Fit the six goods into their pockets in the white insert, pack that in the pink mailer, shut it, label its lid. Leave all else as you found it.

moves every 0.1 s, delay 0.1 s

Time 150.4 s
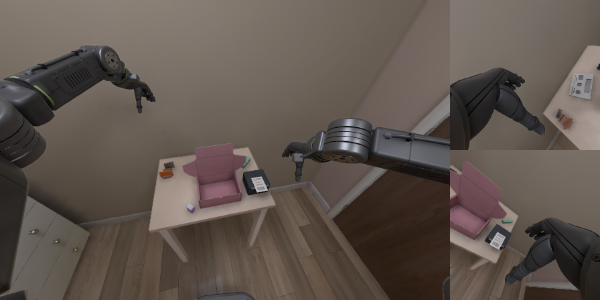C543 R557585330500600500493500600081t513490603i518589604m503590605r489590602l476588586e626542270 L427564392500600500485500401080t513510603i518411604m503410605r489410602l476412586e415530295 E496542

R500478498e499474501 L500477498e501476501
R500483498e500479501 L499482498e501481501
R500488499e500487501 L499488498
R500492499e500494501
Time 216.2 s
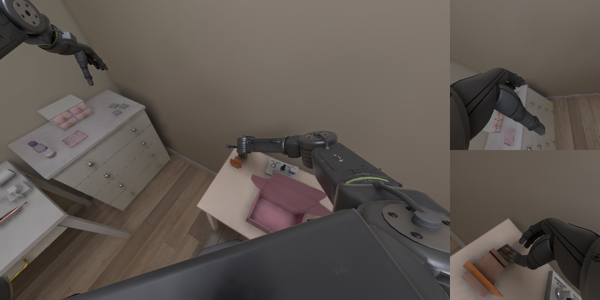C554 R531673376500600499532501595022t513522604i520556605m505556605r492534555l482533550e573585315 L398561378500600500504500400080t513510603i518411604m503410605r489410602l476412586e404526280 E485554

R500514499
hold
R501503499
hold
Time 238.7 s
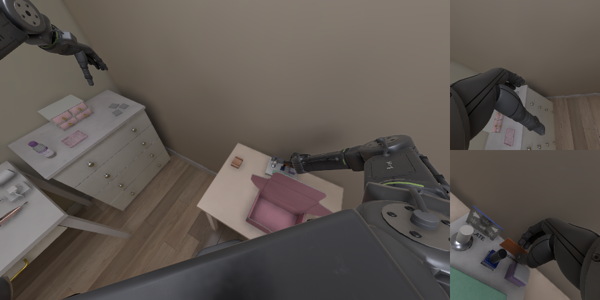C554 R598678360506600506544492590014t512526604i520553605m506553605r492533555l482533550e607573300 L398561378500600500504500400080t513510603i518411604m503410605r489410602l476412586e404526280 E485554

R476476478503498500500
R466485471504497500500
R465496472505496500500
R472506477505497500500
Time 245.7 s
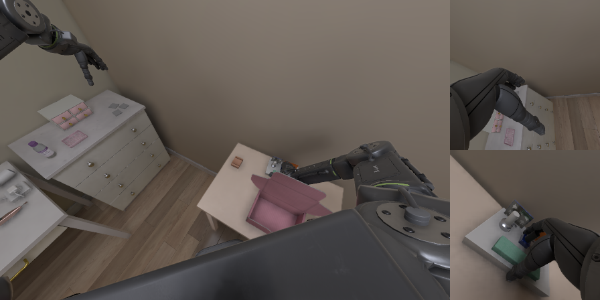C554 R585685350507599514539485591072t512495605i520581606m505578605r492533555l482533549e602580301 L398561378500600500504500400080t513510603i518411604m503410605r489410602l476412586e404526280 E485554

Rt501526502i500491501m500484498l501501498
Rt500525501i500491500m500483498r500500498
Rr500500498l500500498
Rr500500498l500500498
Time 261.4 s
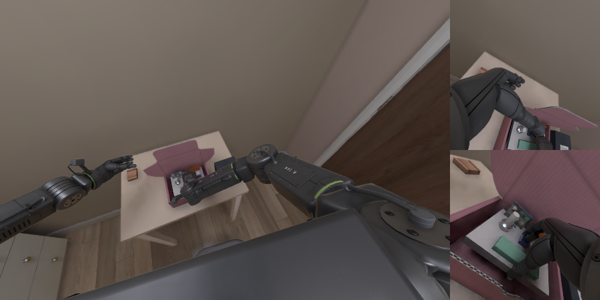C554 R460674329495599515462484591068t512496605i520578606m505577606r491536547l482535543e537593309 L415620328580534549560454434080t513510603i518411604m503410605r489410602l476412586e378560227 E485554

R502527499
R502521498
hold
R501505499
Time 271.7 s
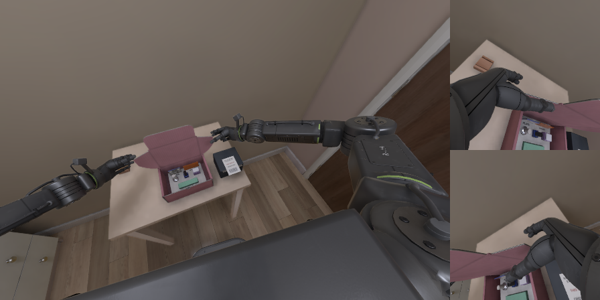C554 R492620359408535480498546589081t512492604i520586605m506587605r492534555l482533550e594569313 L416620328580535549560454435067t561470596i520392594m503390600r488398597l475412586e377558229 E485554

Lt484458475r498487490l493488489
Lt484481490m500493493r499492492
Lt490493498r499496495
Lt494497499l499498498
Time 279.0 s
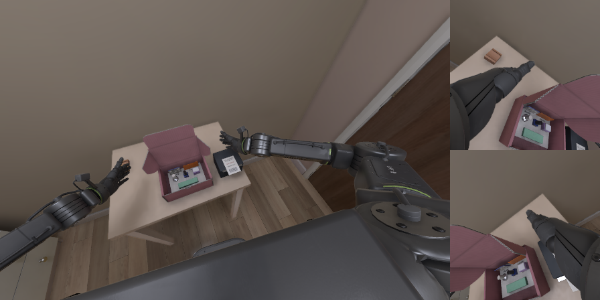C554 R495621347407534489506546588024t547587562i522621582m504626589r485621582l467603571e602580302 L422621318575534556566454440037t564435577i520390592m503381595r486381585l467398573e379568214 E485554

Lt454550512i499512506r502517509l507510509
Lt473526500m500507501r502512504l504506504
Lt491512497l501503502
Lt494505498
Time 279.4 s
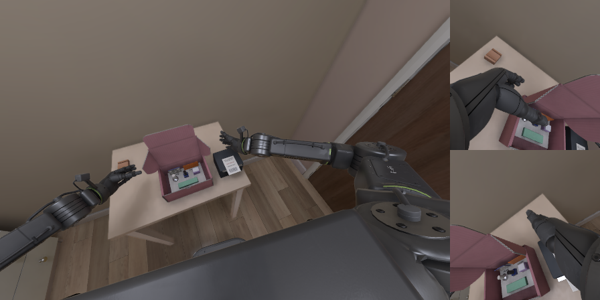C554 R495621347407534489506546588024t547587562i522621582m504626589r485621582l467603571e602580302 L422621318575534556566454440080t519505605i518410604m503408605r489406601l476411585e379568214 E485554

Rt507495503i500497504m500502498 Lm500501500r500501501
Rt519475516i498488512m500496503r501496504l500499501
Rt514450531i497478518m500482512r502488512l502497505
Rt487429538i496478516m500469515r503481515l506491511
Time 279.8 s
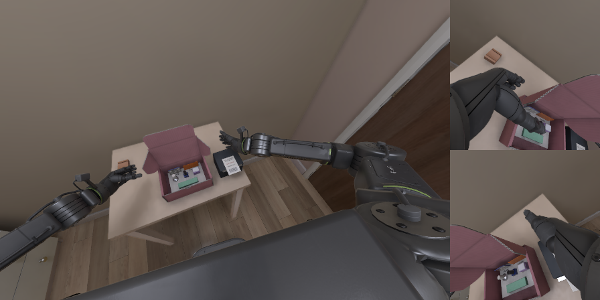C554 R495621347407534489506546588028t555581566i522617586m504626590r486620583l467603571e602580302 L422621318575534556566454440080t513510603i518411604m503410605r490409602l476412586e379568214 E485554

Rt454427527i497480511m500470511r503476515l508487512
Rr502485508l507490508
Rt472472499r501488505
Rl501498502
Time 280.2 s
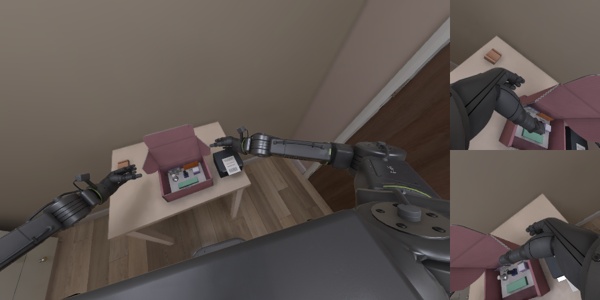C554 R495621347407534489506546588081t523497605i518590604m504591605r489595601l475590584e602580302 L422621318575534556566454440080t513510603i518411604m503410605r490410602l476412586e379568214 E485554

Rt493495498l501499501
Rl501498501
hold
hold
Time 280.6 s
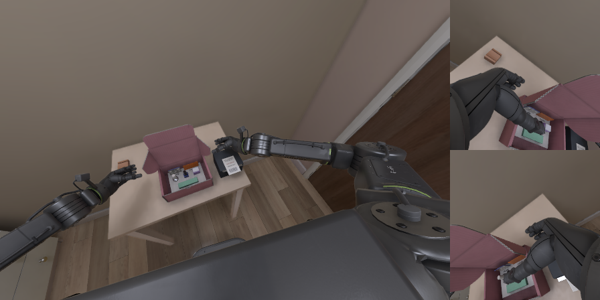C554 R495621347407534489506546588081t514490603i518589604m504590605r489590602l476588585e602580302 L422621318575534556566454440080t513510603i518411604m503410605r490410602l476412586e379568214 E485554

R499494500501495499500t499510502i500492501m500496500r500496500l500498502 L502495501499505503500t500491501i500504501m500504500r500504500l500502502
R497489502502489497500t499516502i500487501m500490500r500490500l500494504 L503490503498509505500t500485501i500509501m500510500r500510500l501507504
R495482503503484494500t500517501i500486501m500488500r500489500l500492505 L504484506497515509500t500484501i500512501m500512500r500511500l501508504
R494479505504480492500t500512500i500488500m500489500r500489500l501493503 L504482508497518510500t500487500i500512500m500512500r500511500l501510504
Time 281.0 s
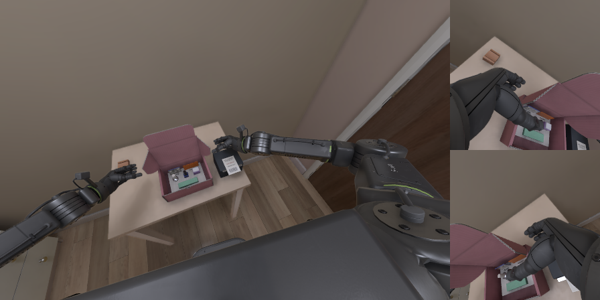C554 R495620347408535485503546589073t513498604i517581605m504585605r489585603l476586587e602577304 L422620318577537553564455438074t513502604i518416605m503415605r490414602l476415587e379566216 E485554

R493478506505478492500t500504500i500495500m500488500r500489500l501491503 L503482509498521511500t500494500i500511500m500512500r500511500l500510503
R493480507506477493500t500504500i500496500m500490500r500490500l500491502 L502485509499522511500t500495500i500501500m500501500r500507500l500506502
R492484509507478494500i500497500m500495500r500496500l500492501 L500489510501523509500t501480498i500508500m500504500r500506500l500505500
R491489511508477495500t500504500i500498500m500501500r500497500 L498493511503524508500t500499500i500504500m500504500r500503500
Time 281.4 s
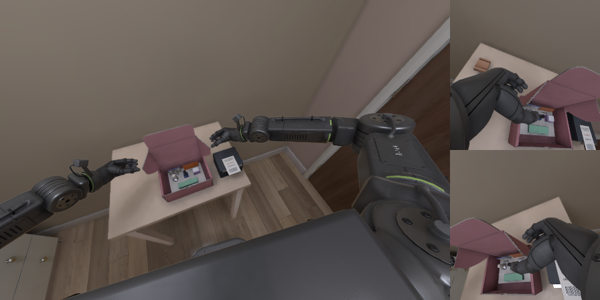C554 R492613348419545463482541589048t513509605i517570605m504569605r489570602l477572592e597560314 L423614321581549532553461425049t513489604i518428606m504427605r490428602l477427592e377561222 E485554

R489496513508477497500t500512499i500494500m500499500 L496499512505525506500t501488498i500508499m500506499r500503500l500502500
R488502515508476499500t500502500i500498500 L495503514506525505500t499508501i500500499m500503500
R489509516508476501500t500497500i501500500 L494508516507525503500i500499500
R491515517508476503500i500502500 L493512519507525502500t499509501
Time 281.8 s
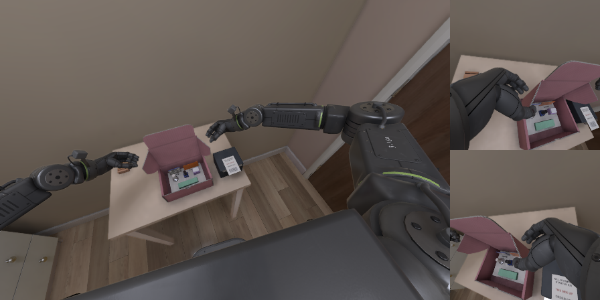C554 R490612352431552450464535586038t513517604i517566605m504569606r489568602l477570592e591562317 L422614324583554513535467412034t513480604i518435605m504432605r490432602l477430592e378564227 E485554

R492521518507476504500t500497500 L493516521507525501500t500504500
R493525518506477505500 L494519522506524501500
R493524515505479505500 L497518520506521500500
R492521509504483504500 L502516516505517500500
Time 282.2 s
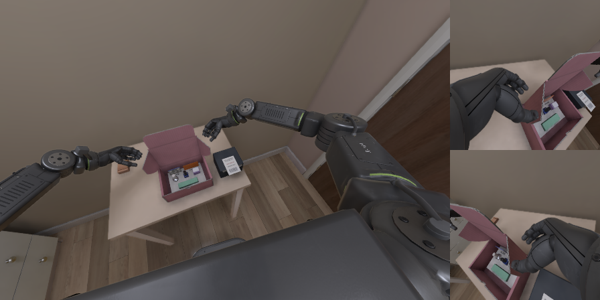C554 R487619359447554435438526574044t513511604i517568605m504568606r489568602l477570592e575575319 L419620331583555491506474403044t512489605i518433605m504432605r490432602l477430592e384576241 E485554

R490513497503489503500 L510510507503511500500e511509523
R488507486503494501500 L519505500502506501500
R484502478505498502500 L527501496504502503500
R482500475508500503500 L532500495508500504500
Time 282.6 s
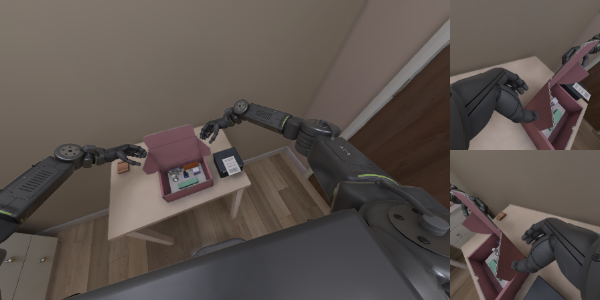C554 R483624358454555431428522566044t513511604i517568605m504568606r489568602l477570592e570578319 L423624333582555482493478403044t512489605i518433605m504432605r490432602l477430592e386578245 E485554

R484499478509500504500 L529499496509500503500
R487499482508500503500e506501498 L524499497508500503500
R490501485508500503500e506500498 L519500496508500503500
R493501485509500504500 L516501494510500504500
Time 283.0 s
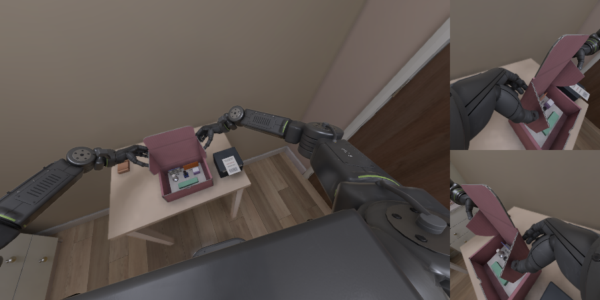C554 R478624352452559435427514567044t512511604i517568605m504568606r489568602l477570592e572579319 L430624333579559487494486401044t512490605i518433605m504432605r490432602l477430592e386579244 E485554

R498503483513500506500 L514502490513500505500
R502504481516501507500 L513503486516500506500
R505505480519501508500 L511505483519500508500t501499500
R507507480521500509500 L510507481521500508500t501498500
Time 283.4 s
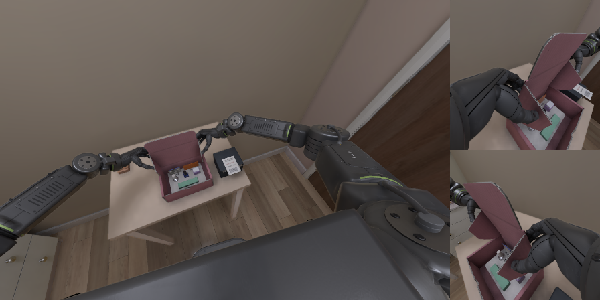C554 R476626347448565444427501568045t513511604i517568605m504568606r489568602l477570592e577580316 L435625331576565495494499400045t512490604i518433605m504432605r490432602l477430592e385579239 E485554

R507508480522500509500 L509509481522500509500
R507509482521500509500 L508510482521500508500
R506507487515500506500 L506507487515500506500
hold
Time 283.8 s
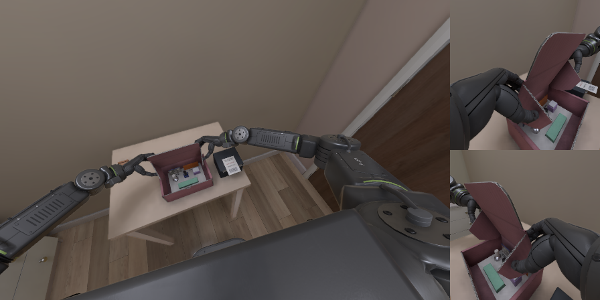C554 R478628342442571461428477566044t513511604i517568605m504568606r489568602l477570592e584584311 L437628325569571512493523403044t513489604i518432605m504432605r490432602l477430592e384582230 E485554

hold
L502501499501500500500
R500500499i501499500
Ri500499500
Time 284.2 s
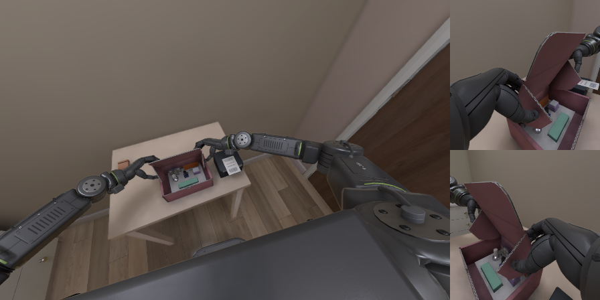C554 R479629341440572466429471564044t513511604i517568605m504568606r489568602l477570592e586587309 L438629324567572517492529405044t513489604i518432605m504432605r490432602l477430592e385583227 E485554

Li500501500
R501502495504500502500 L502503497504500502500
R503507490511500505500 L505507492511500504500
R505511486518500508500 L506512488517500507500i500501500
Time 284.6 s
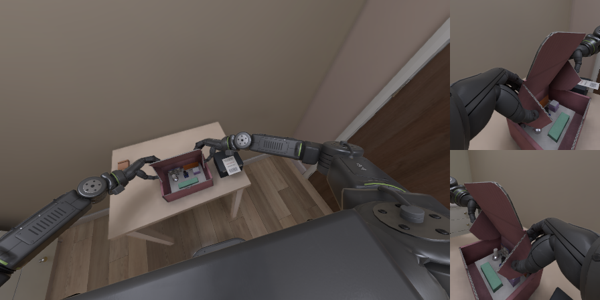C554 R479630340439572467429469563044t513511604i517568605m504568606r489568602l477570592e586587308 L438630324567572518492532405044t513489604i518432605m504432605r490432602l477430592e385584227 E485554

R506514484521501509500 L506515485521499508500t499499500
R507516485522501509500 L505516485522499509500
R507518486523501509500 L504518486523499509500
R507517489522499506500 L502517488520500511500e538535473
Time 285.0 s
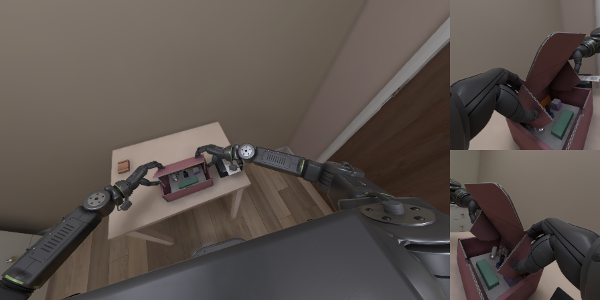C554 R480634336432572484433448553044t512511604i517568605m504568606r489568602l477570592e588598298 L440634320561571535488552415044t513489604i517433605m504432605r490432602l477430592e392594218 E485554

R507514493520497502500 L500514490515503513500
R506510496518495497500i501499500 L499510493510505515500
R505508497516494494500 L498508495508507516500
R504507498516494493500e504495505 L499507496507506517500i500502500
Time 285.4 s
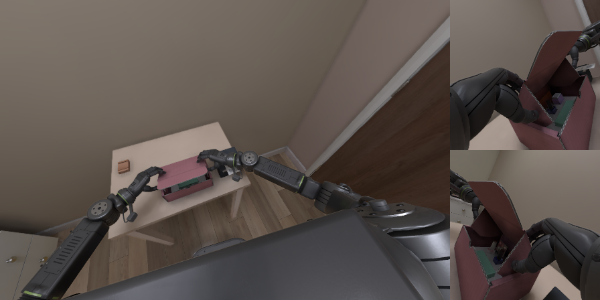C554 R482639335431573498432437537045t513511604i518569605m504568606r489568602l477570592e586607286 L440639318552573545477563426045t513489605i518431605m504432605r490432602l477430592e401603211 E485554

R504507497516494492500e504494506 L499507496506506517500
R504507497516495492500e504495505 L500506495506505517500t500499500i500503500
R504506497516495493500i499496500e503496504 L500506495506505516500t500501500i500504500
R503506497515496493500e503497502 L500506495506504515500
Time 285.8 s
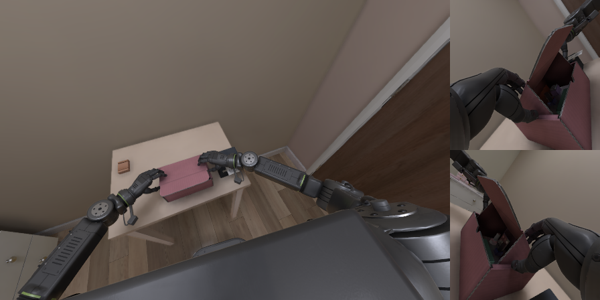C554 R484641334438578507425438521045t513511604i519570606m504568606r489568602l477570592e588606287 L439641316540578548460562433044t512488605i518431605m504432605r490432602l477430592e401602211 E485554

R503506497514496494500i499495499e502498501 L500507496506504514500
R502507498514497495500i499495499e501500499 L500507497506503513500i499505499
R502507498513498496500 L501508497507502513500
R501506498511498496500i499495500 L501507498506502510500
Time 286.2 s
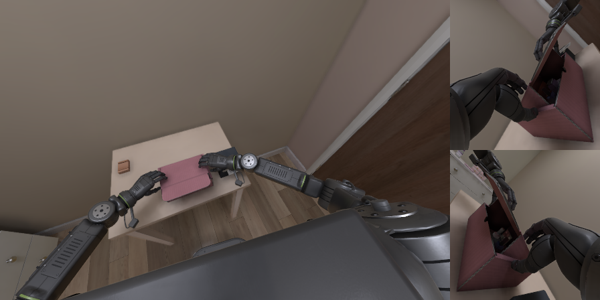C554 R484644334443580518420441507045t513511604i518569605m504568606r489568602l477570592e589605288 L438643316529580552447559439039t514484604i518433605m504432605r490432602l477430592e400601210 E485554

L501506500t498508501
R501502500i500494500 Lt497511501i500502500
L500504502500500501500t497513501
Lt496515501i500499501
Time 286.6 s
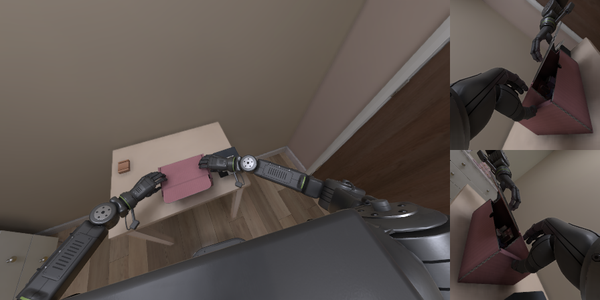C554 R484645334445580524418443502045t513511604i517569605m504568606r489568602l477570592e589605288 L438644315524580555442557442034t514481603i517435605m504432605r490432602l477430592e400601210 E485554

L500504502t496517501i500498500
Ri500493500 Lt496518501i500498500
R501499501t500497500i500496500m500503500r500503500l500503500 L500503502t495521501i500498500r500499500
R501494502t500491500i500503500m500508500r500509500l500506500 L499497503t498516499i500493500m500494500r500494500l500494499
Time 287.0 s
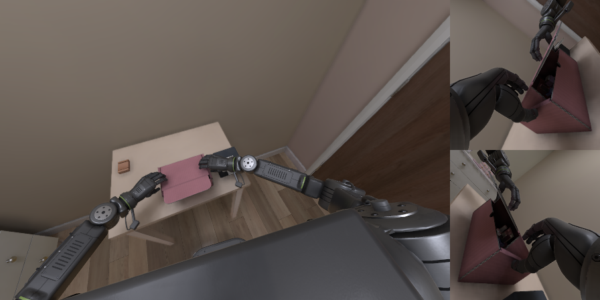C554 R485645334445580523418443502045t513511604i517567605m504568606r489569602l477570592e589605287 L438645315524580554442557442050t511496605i517433605m504432605r490432602l477430592e400601210 E485554

R503488503t500486500i500513500m500513500r500514500l500509498 L497488502t501507499i500486500m500488500r500488500l500490498
R511484507t500488500i500515500m500511500l500507498 L489484499t502503500i500484499m500488500r500489500l500490497
R520484512i501514499l500506498 L479484496t502501501i500490500
R527484517i501509499 L471484493i500499500
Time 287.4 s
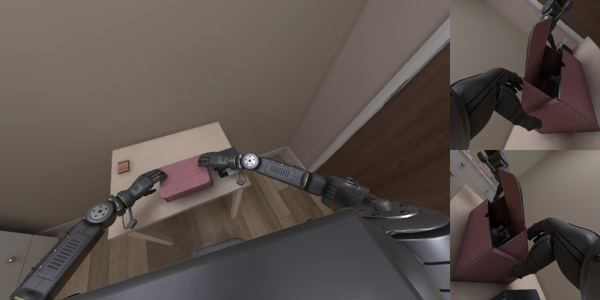C554 R487641335445580523418443502071t513497605i517581606m504581606r489582603l477579590e591603288 L436641315524580555442557442071t512503604i517418605m504421605r490420603l477420590e399600209 E485554

R530484519499501500500l500503499 L467484490501500500500
R523484520494504499500i500498500 L472481478506502500500i500504500
R512486520488507498500i500495501 L480478465511503500500e513497461
R499486518483510496500 L493474454516505500500e525501451
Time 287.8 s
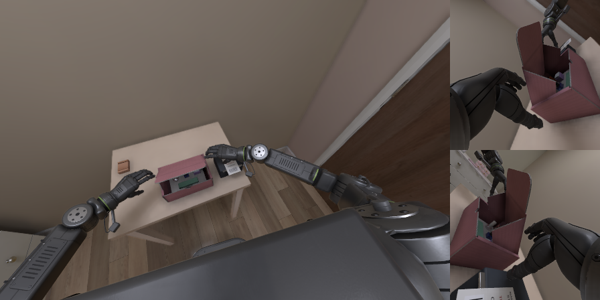C554 R495636342446581522418443506075t513496605i518585605m504582606r489582603l477583589e596600288 L426636311525578557441559444070t513502605i517420605m504419605r490419602l477421590e397596205 E485554

R490487516480511496500e495473535 L504471450520506500500e533503449
R484486514480511496500 L518467455521507501500i500499500
R481487513480511496500 L529465464520507502500
R480487512480512496500 L541466482518506504500
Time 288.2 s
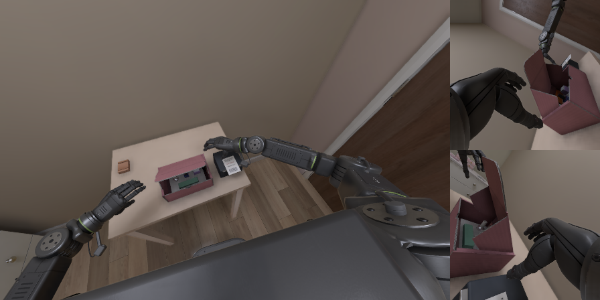C554 R491632347452588507417452530074t513496605i518583606m504582606r489582603l477583589e594590301 L429624295529563572437569465070t513502605i517419605m504419605r490419602l477420590e409597186 E485554

R480488512479512496500 L549470499516505506500e517509494
R479490511479512496500 L554475514516503508500e513515508
R479491511479512496500 L554480522517501509500e513521517
R479491509480512496500 L547485522516500508500e514522519
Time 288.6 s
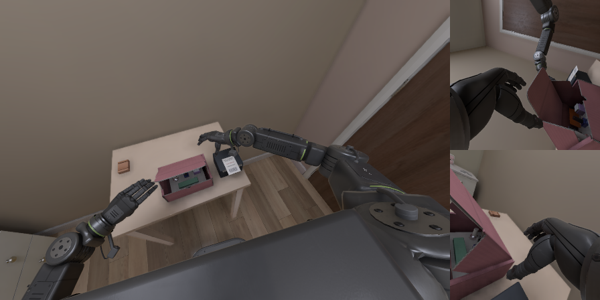C554 R485629351456590494420464548074t513496605i518583606m504582606r489582603l477583589e588589306 L443616297528553580431569478071t513502605i517419605m504419605r490419602l477420590e413599184 E485554

R479491509480512496500 L537489519513500506500e513520518
R479492507480512496500 L524493511e509513513
R478492507480512496500 L512497505504500502500e504507508
R478494506480511496500 Le501503503
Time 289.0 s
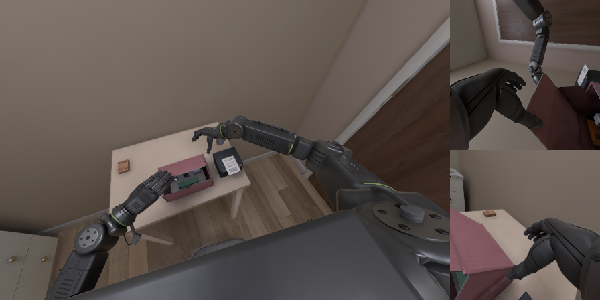C554 R477626353458588476428484567074t513496605i518583606m504582606r489582603l477583589e577588311 L455612303524543587427567487071t513502605i517419605m504419605r490419602l477420590e418606190 E485554

R478495506480511496500 L501499500501500500500
R478497504480511496500
R479499502480512496500
R478501500480512496500
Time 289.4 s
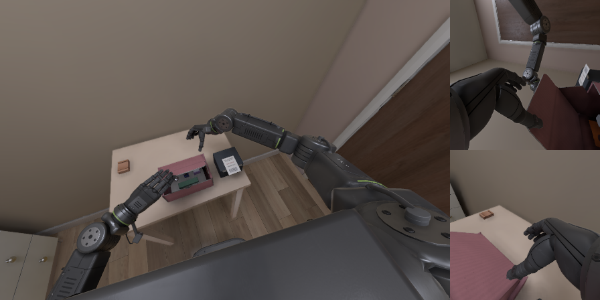C554 R470625355459583463436502576074t513496605i518583606m504582606r489582603l477583589e570588314 L455612303524542587427567488071t513502605i517419605m504419605r490419602l477420590e418606190 E485554

R477504498480512496500
R476507495480512496500
R476509493480512496500
R475512490480512496500e469499501
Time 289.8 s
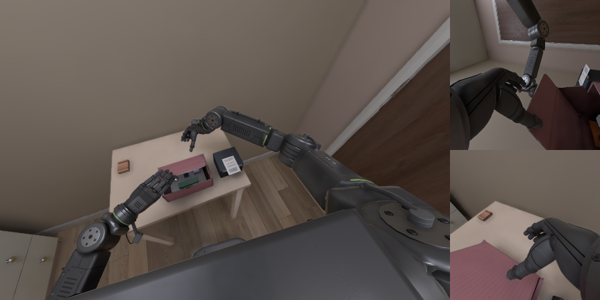C554 R462626354456575450447523582074t513496605i518583606m504582606r489582603l477583589e560587316 L455612303524542587427567488071t513502605i517419605m504419605r490419602l477420590e418606190 E485554

R474514487480512497500
R474517485480512497500
R473519483480512497500
R474522482481512497500
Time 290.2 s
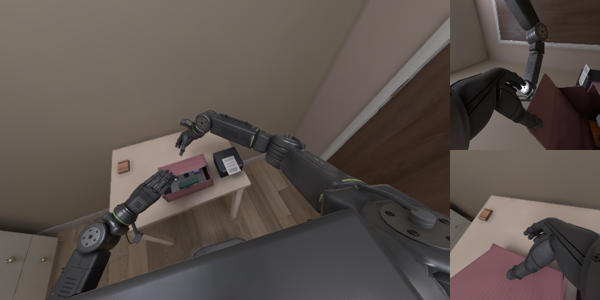C554 R453631349451563440460545580074t513496605i518583606m504582606r489582603l477583589e549588316 L455612303524542587427567488071t513502605i517419605m504419605r490419602l477420590e419606190 E485554

R475524482481511497500
R483522486484508496500
R491517489487505496500
R498512492490503496500
